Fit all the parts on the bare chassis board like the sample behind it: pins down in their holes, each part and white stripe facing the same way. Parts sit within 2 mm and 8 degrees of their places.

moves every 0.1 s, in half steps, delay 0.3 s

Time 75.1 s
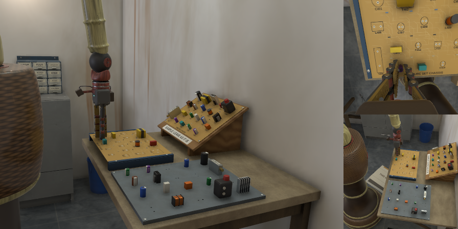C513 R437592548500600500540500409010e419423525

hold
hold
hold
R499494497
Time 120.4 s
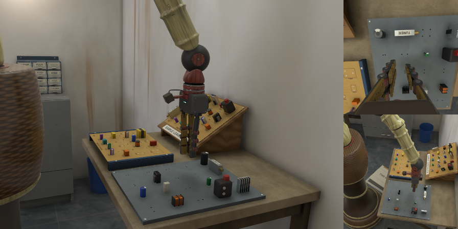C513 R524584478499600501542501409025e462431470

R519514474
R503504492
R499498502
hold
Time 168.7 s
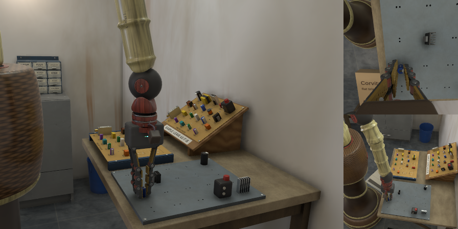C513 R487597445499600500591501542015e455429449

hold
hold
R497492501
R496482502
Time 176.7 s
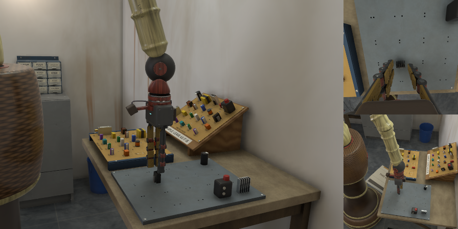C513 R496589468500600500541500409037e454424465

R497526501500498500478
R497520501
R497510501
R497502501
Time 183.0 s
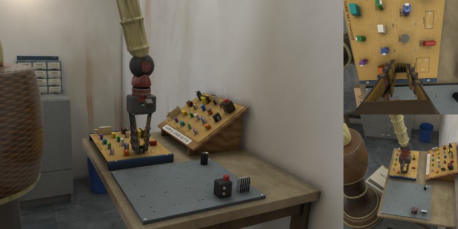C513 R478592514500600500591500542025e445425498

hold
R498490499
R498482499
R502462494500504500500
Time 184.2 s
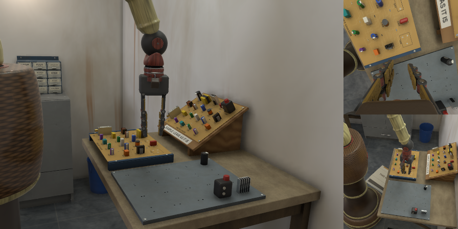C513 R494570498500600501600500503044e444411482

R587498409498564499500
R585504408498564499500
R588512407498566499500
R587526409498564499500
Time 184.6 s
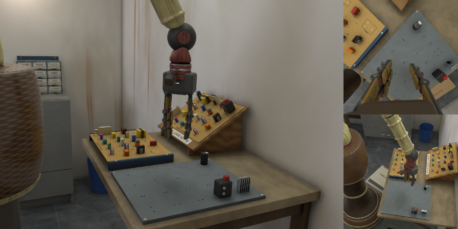C513 R514568478499600501590501457045e452415470

R586540410497562498500
R572546423497554498500
R553544442499542497500
R529530467499526497500
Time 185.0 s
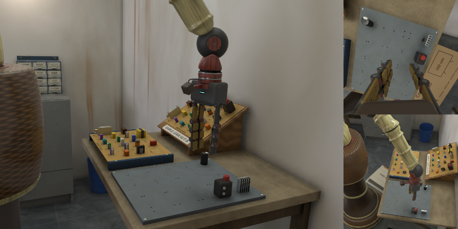C513 R533573458499600501560501420045e462428459

R511514488
R498504499
hold
hold
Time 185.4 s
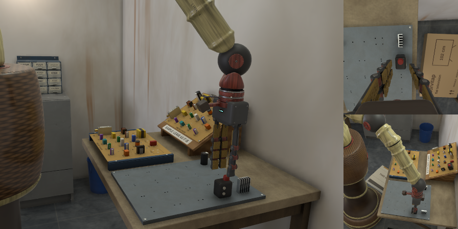C513 R542581449499600501542501409045e467437454

hold
hold
hold
R496494502
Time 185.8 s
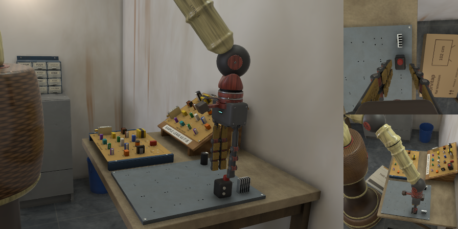C513 R541581449500600500542500409045e467438454

hold
R496496502
hold
hold
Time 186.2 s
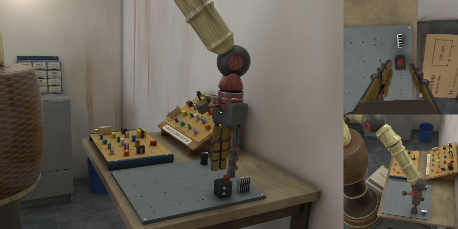C513 R541581450500600500542500409045e467437454

R497504501
R497514501500502500500
R497522501
R499526502
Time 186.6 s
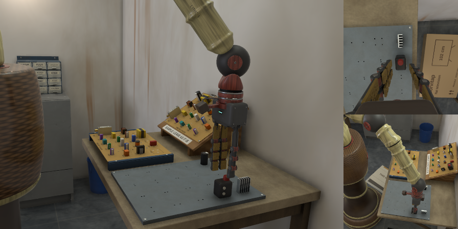C513 R541582450500600500542500409045e468438454

R496528502
R494526501500500500479
R498516499
R497508498
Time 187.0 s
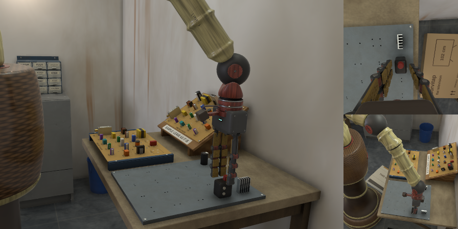C513 R541588450499600500541500409045e469443454

R497500501
R497498501
R497498501
hold
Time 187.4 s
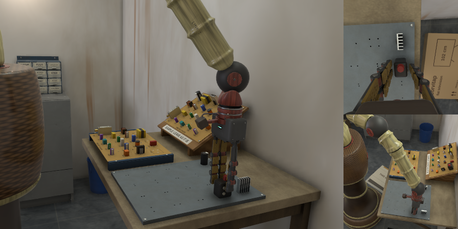C513 R541591450499600500541500409043e470445454

R496500499
hold
hold
R496496499
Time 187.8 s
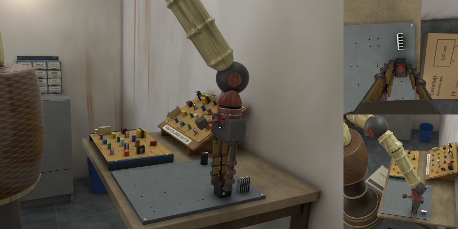C513 R541591450500600500541500409034e470446454

R494488501
R492470509501504498500
R485452519499512497500
R465446546500530500500
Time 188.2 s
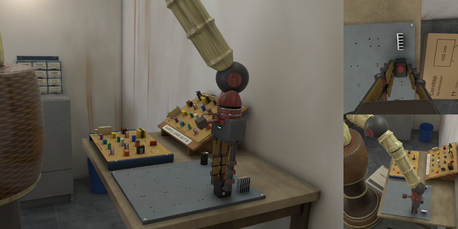C513 R541591450499600500541500409033e470445454

R448450571500546500500
R438466591500556500500
R430482598502560501500
R428492598501562503500
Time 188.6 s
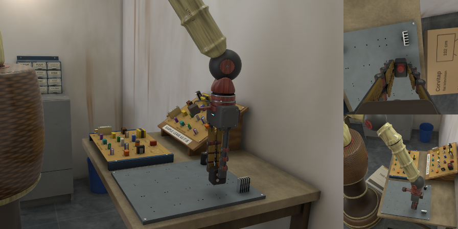C513 R535582459501600500522500402033e465434460

R429494599502564501500
R428496598502564501500
R428496598503564499500
R426496600503566499500
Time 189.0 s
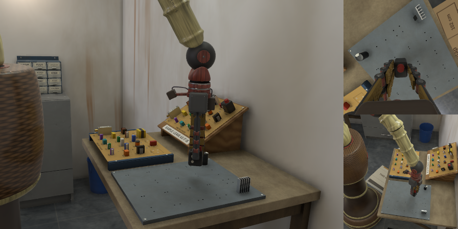C513 R520580481500600499476499403033e459426473

R426498600502566501500
R428506598502564501500
R433510594502560501500
R444512578502550501500
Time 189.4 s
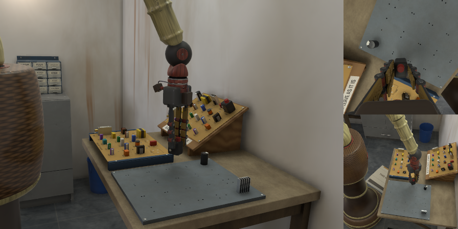C513 R505580502501600499433500426033e452422486

R459512554503536499500
R477510528503520499500
R492504509502508501500
hold
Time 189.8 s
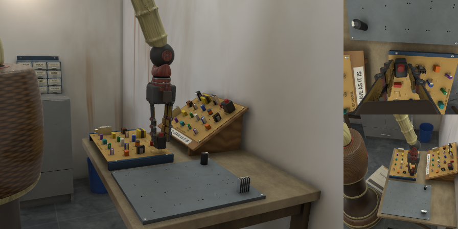C513 R493584519500600499411500455033e447423498

R501496498
hold
hold
hold
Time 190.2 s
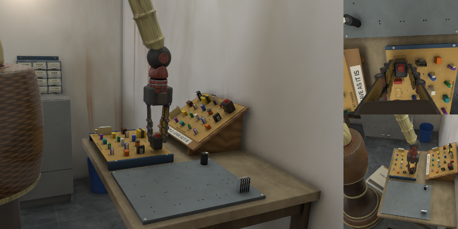C513 R492585521500600500409499458033e447424498

R498498499
R498500499
R497500501
R497500501
hold
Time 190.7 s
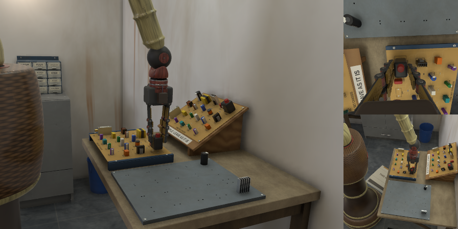C513 R492585521500600500409500458033e447424499

R497496498
R498496496
R501496496
R503496499
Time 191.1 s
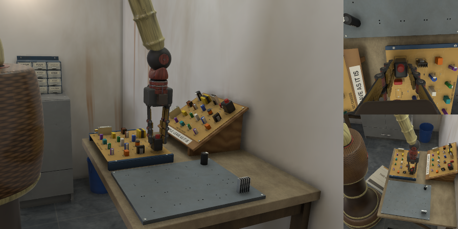C513 R492586521500600500409500458033e447425499

R501496503
R496502502
R496506499
R496506499
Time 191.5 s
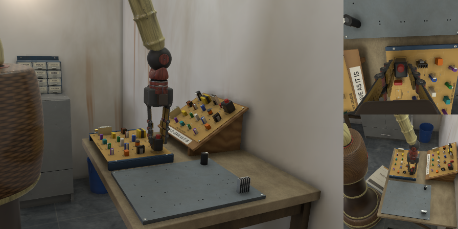C513 R493586521500600500409500458033e448425499

R498496499
hold
hold
hold
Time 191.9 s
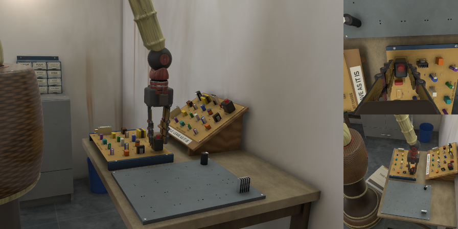C513 R493586521500600500409500458033e448425499

hold
hold
R497496501
R497496501500502500500
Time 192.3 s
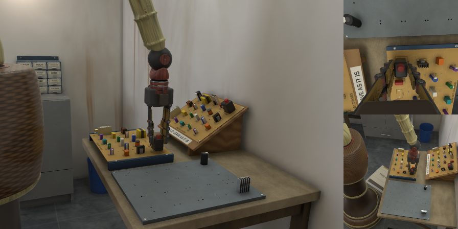C513 R493586521500600500409500458033e448425499

R497494498
R496496499
hold
R496498499
R497498498
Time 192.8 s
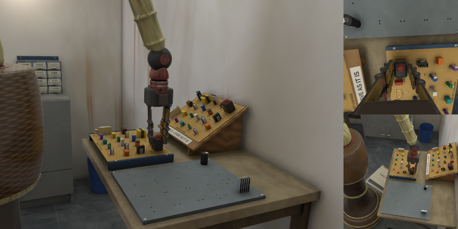C513 R492586521500600500409499459033e447425499

R498498496
R501498496
R501498498
R502498501
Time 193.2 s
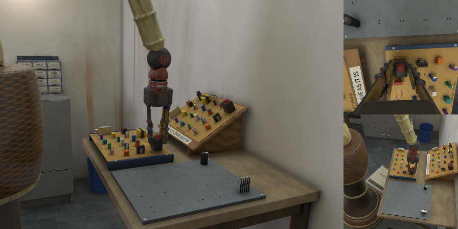C513 R492586521500600500409500459033e447425498

R499500502
R497504501
R496506499501500498500
hold
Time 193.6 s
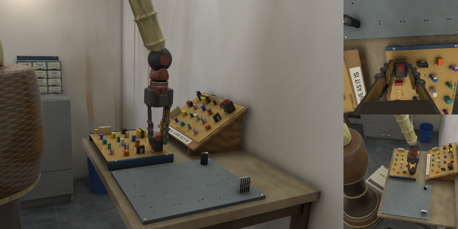C513 R493586521499600499409499459033e448425499

hold
R497500501500500500510
hold
hold
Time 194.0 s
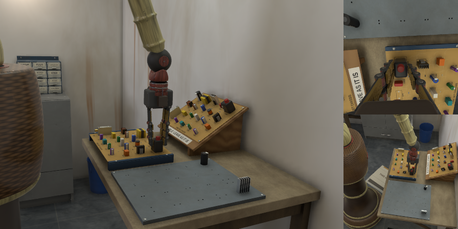C513 R493587521500600500409500459033e448426499

hold
R497498498
R497496498
R497494498
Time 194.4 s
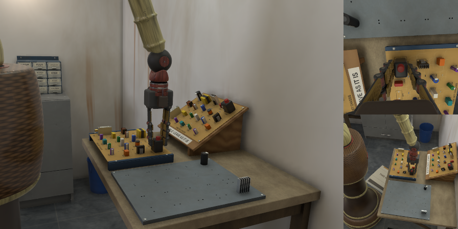C513 R493588521500600500409500459042e448426499

R497488498
R498480499
R498464499
R501452498
